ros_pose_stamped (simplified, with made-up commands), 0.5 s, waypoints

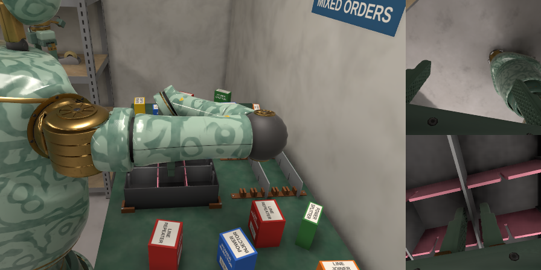R 381 -153 51, 0 0 -100, -66 -75 0, 19. L 339 461 231, 0 0 -100, 0 -100 0, 110. Base. Camera -82 -654 558, 67 56 -49, 66 -75 5
right_pose: {position: {x: 0.3807, y: -0.1534, z: 0.0515}, orientation: {x: -0.935, y: 0.355, z: -0.001, w: 0.001}}
right_gripper: {position: 0.0190}
left_pose: {position: {x: 0.3391, y: 0.4606, z: 0.2314}, orientation: {x: -1.000, y: 0.000, z: 0.000, w: 0.000}}
left_gripper: {position: 0.1100}
base: {forward: 0.0000, left: 0.0000, turn_left: 0.000}

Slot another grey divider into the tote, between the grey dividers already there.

right_pose: {position: {x: 0.3824, y: -0.1537, z: 0.0861}, orientation: {x: -0.936, y: 0.353, z: -0.001, w: 0.001}}
left_pose: {position: {x: 0.3389, y: 0.4606, z: 0.2317}, orientation: {x: -1.000, y: 0.000, z: 0.000, w: 0.000}}
